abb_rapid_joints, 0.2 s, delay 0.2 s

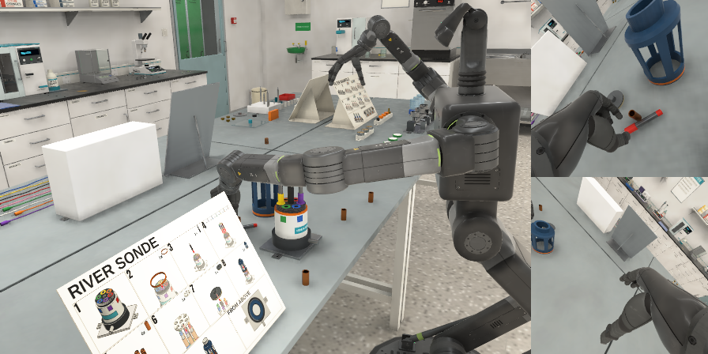R joints 109 83 -59 105 -90 100 -158, 383 -440 386, 0 0 -100, 100 0 0, 96, tips 15 -12 123, 21 106 124, 4 106 125, -13 107 122, -28 104 102. L joints 87 21 -95 50 108 -47 -30, 663 100 55, -1 0 -100, -63 78 0, 15, tips 15 -25 125, 15 -68 125, 6 -43 74, -10 -40 66, -21 -39 59. Torso joints 264. Base. Camera 199 1235 626, 28 -90 -34, -96 -28 -3
T_ROB_R: MoveAbsJ [109.4,82.7,-58.9,105.2,-89.8,100.3,-158.2], vmax, fine, tool0;
T_ROB_R: g_MoveTo 96.0;
T_ROB_R: Set_thumb [15.0,-12.0,123.1];
T_ROB_R: Set_index [21.1,105.7,124.2];
T_ROB_R: Set_middle [4.0,106.2,125.3];
T_ROB_R: Set_ring [-12.5,106.7,121.6];
T_ROB_R: Set_little [-28.1,104.4,102.2];
T_ROB_L: MoveAbsJ [86.8,21.0,-95.0,49.9,108.3,-46.8,-30.3], vmax, fine, tool0;
T_ROB_L: g_MoveTo 15.4;
T_ROB_L: Set_thumb [15.2,-25.2,124.6];
T_ROB_L: Set_index [15.3,-67.9,125.1];
T_ROB_L: Set_middle [6.1,-43.5,74.3];
T_ROB_L: Set_ring [-9.8,-40.1,66.0];
T_ROB_L: Set_little [-21.5,-39.5,59.2];
Set_torso [264.3];
Set_base [0.0,0.0,0.0];

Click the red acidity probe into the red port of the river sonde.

T_ROB_L: MoveAbsJ [85.8,20.4,-94.9,49.1,107.7,-46.0,-31.1], vmax, fine, tool0;
T_ROB_L: g_MoveTo 15.3;
T_ROB_L: Set_thumb [15.2,-25.3,124.7];
T_ROB_L: Set_index [14.8,-67.9,125.8];
T_ROB_L: Set_middle [6.0,-43.4,74.3];
T_ROB_L: Set_ring [-9.8,-40.1,66.1];
T_ROB_L: Set_little [-21.3,-39.5,59.3];
Set_base [0.0,-0.2,0.0];
